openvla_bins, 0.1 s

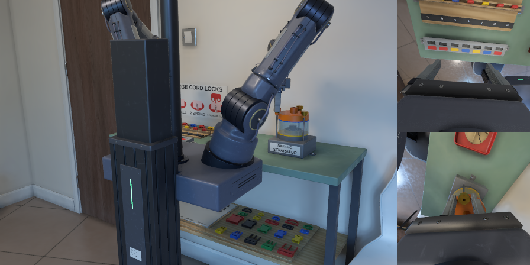R 301 -94 1458, 2 97 24, 15 -24 96, 36. L -205 -168 1696, 2 97 24, 81 13 -57, 110. Base. Camera 442, -2 -97 -24

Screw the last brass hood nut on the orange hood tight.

128 128 128 127 94 119 45 128 128 128 128 128 128 255 128 128 128
